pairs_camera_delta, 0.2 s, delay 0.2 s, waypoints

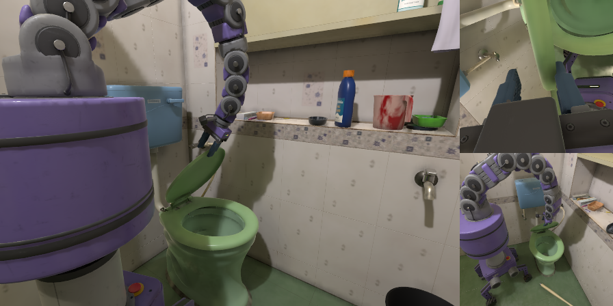R -94 -15 889, -47 75 46, 69 64 -34, 46. Base. Camera 930, 0 -97 -26

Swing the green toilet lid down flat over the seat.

position x=+50 y=+78 z=-21 rotation rx=+1.5 ry=+0.4 rz=+0.3 grip=+25 | base forward=+0 left=+0 turn_left=+0.0
